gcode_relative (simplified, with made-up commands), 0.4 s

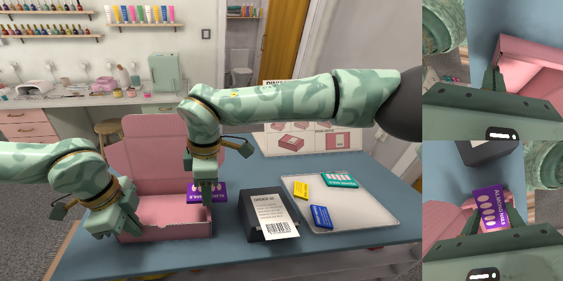R 459 11 968, 0 -2 -100, -100 -4 0, 54. L 395 172 907, 2 -27 -96, 100 6 0, 2. Base. Head 0 35. Camera 164 0 1311, 83 0 -56, 0 -100 0

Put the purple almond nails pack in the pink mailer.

T1 G91 G1 X2.6 Y55.9 Z-49.0 A0.0 B0.3 C0.5 S52.1
T2 G91 G1 X0.0 Y0.0 Z0.0 A0.0 B0.0 C0.0 S0.4
